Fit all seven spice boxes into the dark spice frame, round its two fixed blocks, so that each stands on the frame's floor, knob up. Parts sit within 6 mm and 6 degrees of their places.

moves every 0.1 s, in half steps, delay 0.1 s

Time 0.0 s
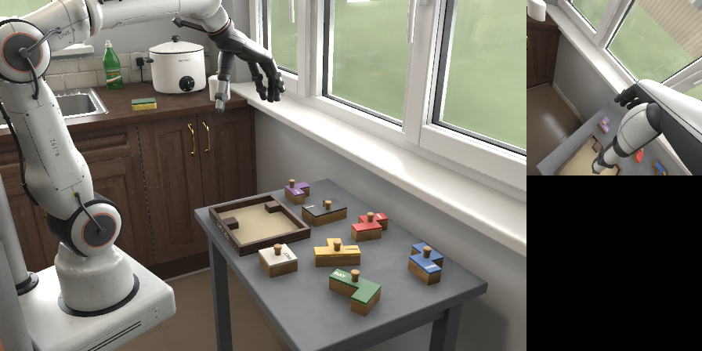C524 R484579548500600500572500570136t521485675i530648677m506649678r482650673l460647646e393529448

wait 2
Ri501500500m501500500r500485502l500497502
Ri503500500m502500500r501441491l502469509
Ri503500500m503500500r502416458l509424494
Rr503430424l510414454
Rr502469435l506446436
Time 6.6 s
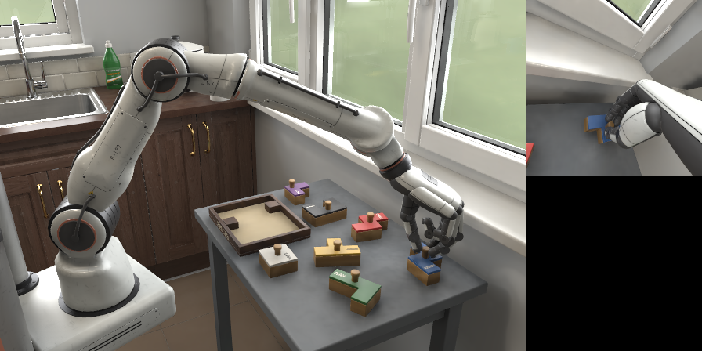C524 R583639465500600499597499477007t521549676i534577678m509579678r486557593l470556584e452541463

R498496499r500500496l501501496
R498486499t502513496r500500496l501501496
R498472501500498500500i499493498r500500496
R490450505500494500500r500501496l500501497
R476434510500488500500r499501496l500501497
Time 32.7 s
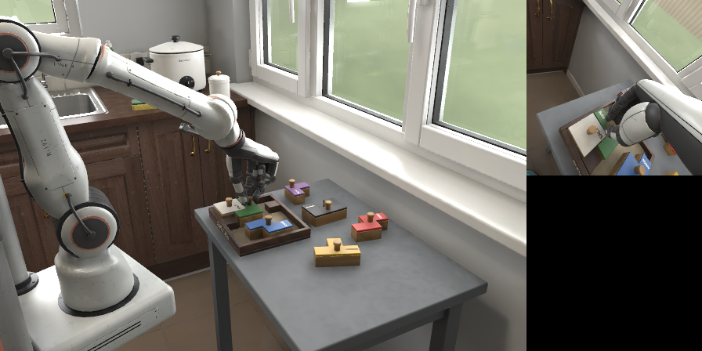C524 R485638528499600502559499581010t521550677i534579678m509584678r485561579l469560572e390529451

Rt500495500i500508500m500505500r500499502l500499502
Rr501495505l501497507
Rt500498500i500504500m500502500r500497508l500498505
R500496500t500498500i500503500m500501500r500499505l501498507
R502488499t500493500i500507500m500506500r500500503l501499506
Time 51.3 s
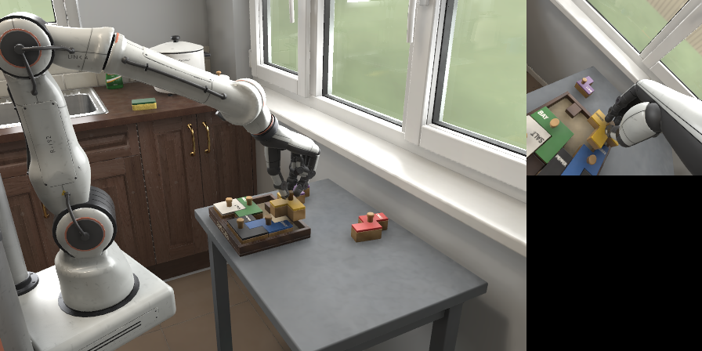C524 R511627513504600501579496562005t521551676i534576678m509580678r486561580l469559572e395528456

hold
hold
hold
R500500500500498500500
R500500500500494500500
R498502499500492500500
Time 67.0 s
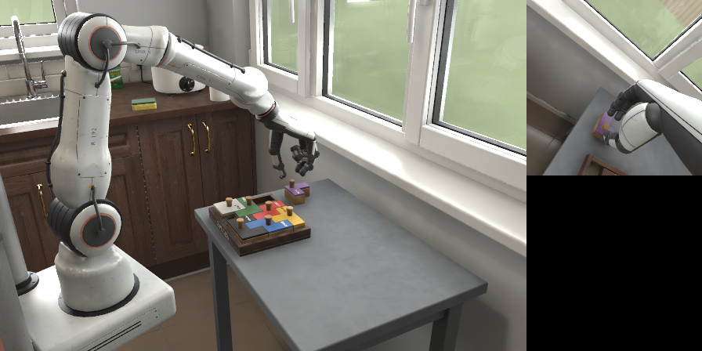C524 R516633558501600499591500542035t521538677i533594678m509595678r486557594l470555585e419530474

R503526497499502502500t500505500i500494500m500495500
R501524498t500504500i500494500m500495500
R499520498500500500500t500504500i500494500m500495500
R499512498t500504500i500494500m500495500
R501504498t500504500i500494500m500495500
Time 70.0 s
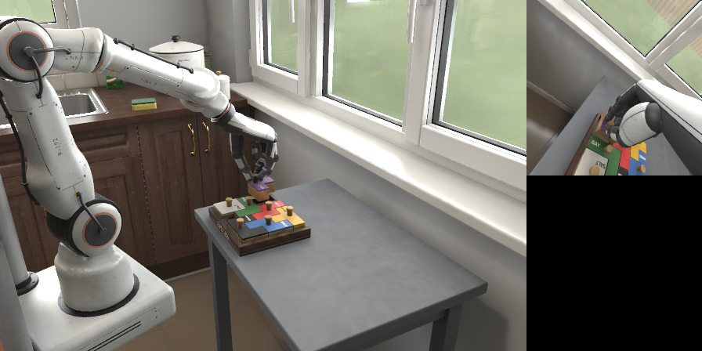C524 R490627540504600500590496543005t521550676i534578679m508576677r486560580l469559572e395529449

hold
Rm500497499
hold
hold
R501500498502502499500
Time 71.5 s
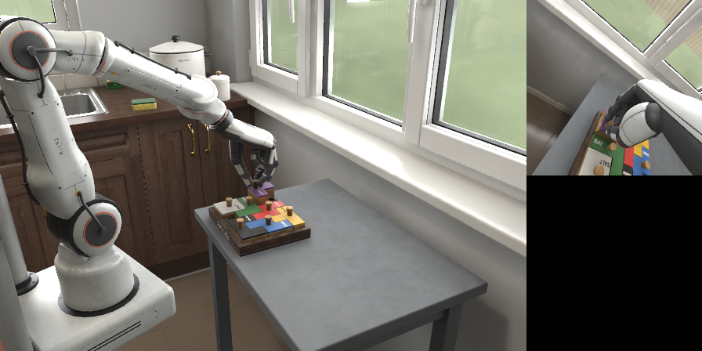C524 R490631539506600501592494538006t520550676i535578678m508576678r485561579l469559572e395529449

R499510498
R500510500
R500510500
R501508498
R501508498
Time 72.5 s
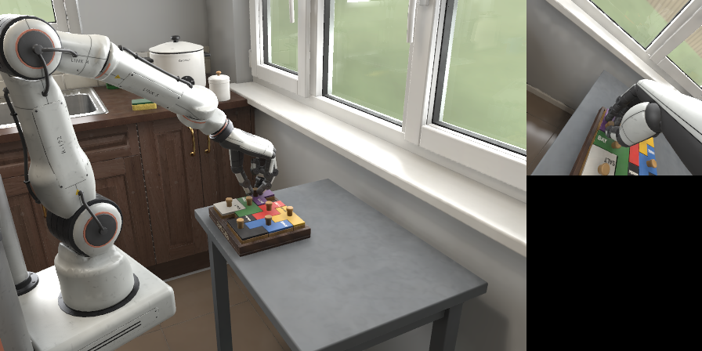C524 R490637539506600501592494538006t520550677i534578679m508576678r485561579l469559572e397528451

hold
hold
R501500498t501505498i499495498m500499499
R501502498t499500500i500499500m500499500
Rt500499500i500501500m500501500
Rt500499500i500502500m500502500
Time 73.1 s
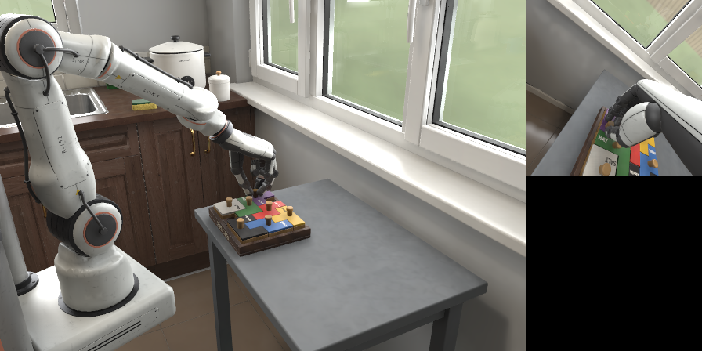C524 R490638539506600501592494538008t520549677i534579679m508576678r485561579l469559572e397528451

Rt500498500i499502500m500503500
Rt500497500i499503500m500504500
Rt501495500i500508499m500510500r500500504l501498503
Rt501498500i500508499r500498505l501496505
Rt501501499i500504499m500505500r500497510l501497507
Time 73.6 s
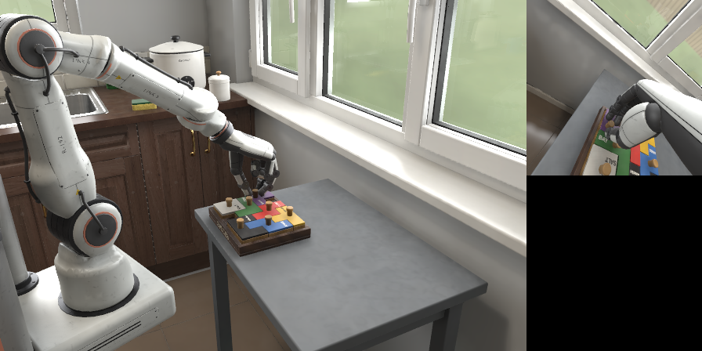C524 R490638538506600501592494538016t520545677i533583679m508582677r485560580l469559573e397528451

R500496500t501500499i500502500m500503500l501499504
R500490500t500494499i500506500m500507500r500500505l501500503
R501478498t500492500i500507500m501508500r500500503l501500502
R501458498r500500503l501500502
R501438498r500500503l501500503
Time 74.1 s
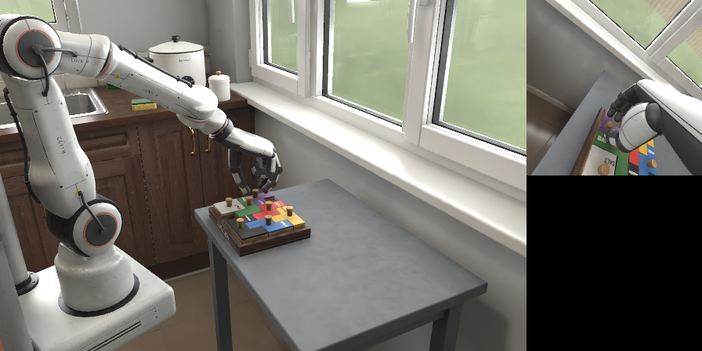C524 R490635538506600501592494538034t521539676i534594678m509594677r486558591l470555581e396528449

R499428498r500500502
R497426497l500500502
R492426491r500499501
R489428487l500500501
R489440487
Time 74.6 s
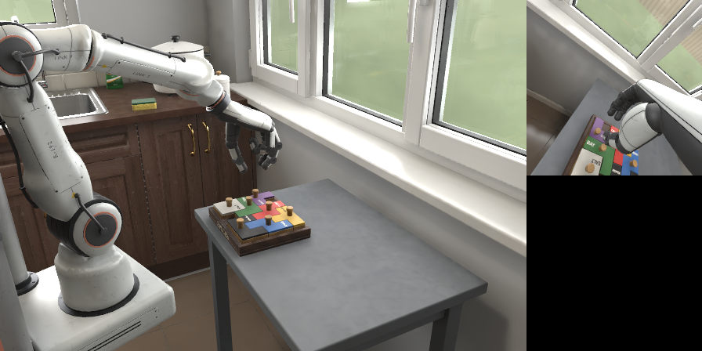C524 R488615537506600502592494538036t521537676i534595678m509595678r486557594l469555584e389530442

R491452489
R494470492
R497484495500500500500
R499494498
hold
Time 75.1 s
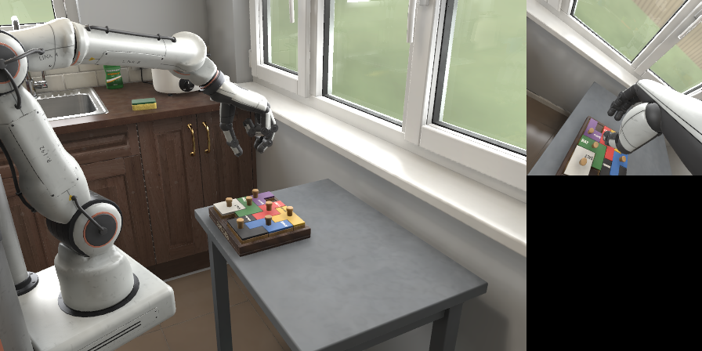C524 R487606535506600502592493538036t521537676i534595678m509595678r486557594l469555584e387532439

hold
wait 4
R502500501
hold
R501500498
hold
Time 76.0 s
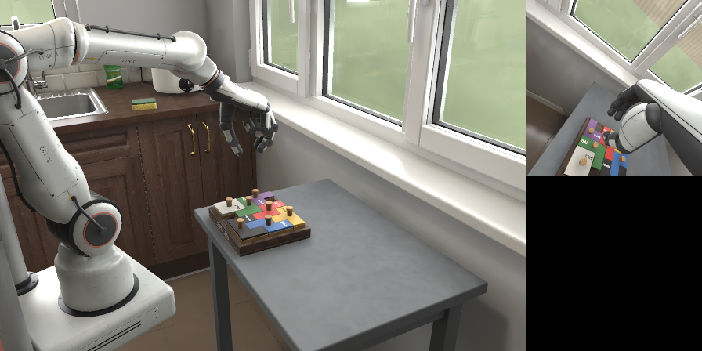C524 R487606535506600502592494538036t521537676i534595678m509595678r486557594l469555584e387532439

hold
hold
hold
hold
hold
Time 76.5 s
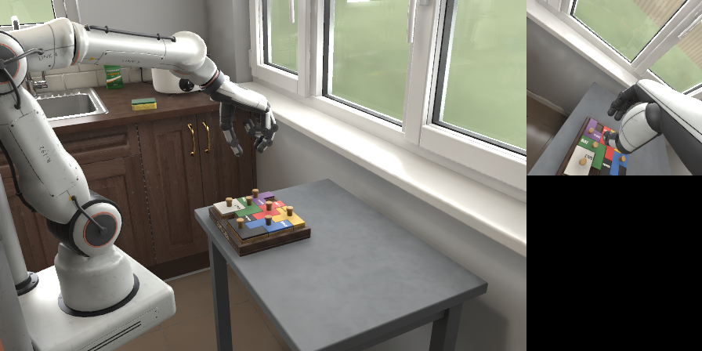C524 R487606535506600502592494538036t521537676i534595678m509595678r486557594l469555584e387532439

hold
hold
hold
hold
hold
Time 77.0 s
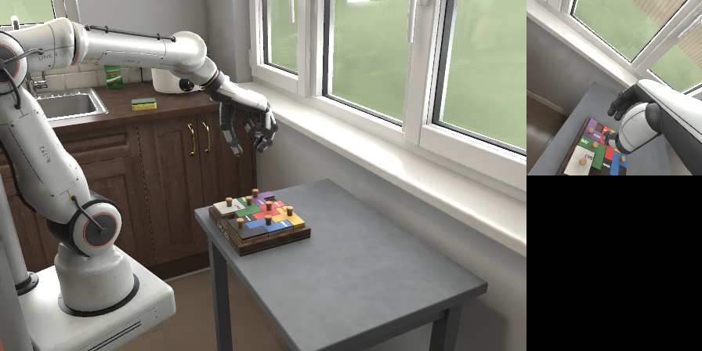C524 R487606535506600502592494538036t521537676i534595678m509595678r486557594l469555584e387532439

done
